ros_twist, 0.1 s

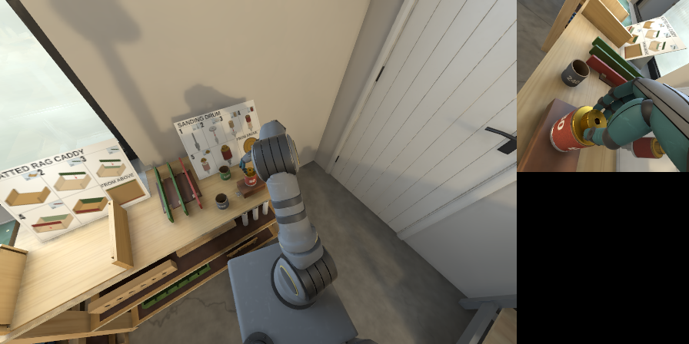R 500 11 142, 0 0 -100, 12 99 0, 23, tips 14 21 105, 20 57 106, 4 56 105. Base. Camera 13 134 726, 61 -20 -77, -32 -95 0

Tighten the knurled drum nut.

twist: {linear: {x: 0.000, y: 0.000, z: 0.000}, angular: {x: 0.00, y: 0.00, z: 0.00}}
gripper: {position: 0.022}
thumb: {thumb_x: -0.010, thumb_y: -0.080, thumb_z: 0.020}
index: {index_x: 0.010, index_y: 0.048, index_z: 0.010}
middle: {middle_x: 0.001, middle_y: 0.036, middle_z: 0.010}
cmd_vel: {linear: {x: 0.000, y: 0.000}, angular: {z: 0.00}}
